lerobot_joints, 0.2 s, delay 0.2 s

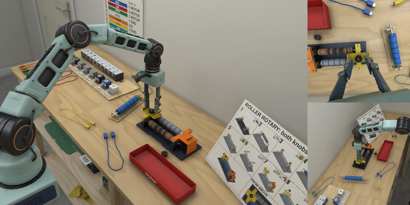R joints -29 58 -34 66 32 65 162, 649 126 115, 0 0 -100, -23 97 0, 44. Torso joints 435. Base. Camera -72 -739 888, 54 63 -56, 77 -64 2
{"j1.pos": -29.1, "j2.pos": 58.0, "j3.pos": -34.1, "j4.pos": 65.9, "j5.pos": 31.7, "j6.pos": 64.8, "j7.pos": 161.6, "grip.pos": 32, "t1.pos": 435.4, "forward.pos": 0.0, "left.pos": 0.0, "turn_left.pos": 0.0}

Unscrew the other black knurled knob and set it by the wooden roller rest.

{"j1.pos": -29.1, "j2.pos": 59.5, "j3.pos": -34.1, "j4.pos": 66.3, "j5.pos": 32.6, "j6.pos": 63.2, "j7.pos": 163.8, "grip.pos": 32, "t1.pos": 435.5, "forward.pos": -0.2, "left.pos": 0.0, "turn_left.pos": 0.0}
